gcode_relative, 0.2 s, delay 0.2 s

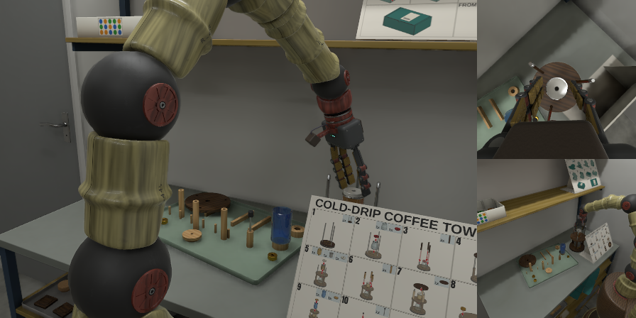R 580 -355 1074, 20 -32 -93, -84 -54 0, 61. Base. Camera -361 -225 1397, 94 17 -28, 19 -98 2

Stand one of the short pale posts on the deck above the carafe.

G91 G1 X6.9 Y18.4 Z21.5 A-0.3 B-0.1 C0.0 S61.4
